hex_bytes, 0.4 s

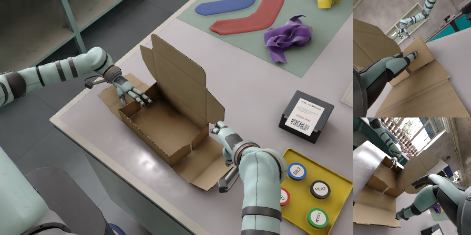R 68 754 433, -12 95 29, -33 -31 89, 78, tips 13 -5 104, 17 86 105, 3 86 105. L -198 925 697, 33 84 -44, -71 52 47, 40, tips 58 -74 73, 29 -123 77, 5 -130 84. Base. Camera 924, -5 82 57, 100 6 0

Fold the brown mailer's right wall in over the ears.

7AD6707FF78979194053D80083380280C7948048007A5800800800800800800800AE58008008007FC80280C800800800800800800
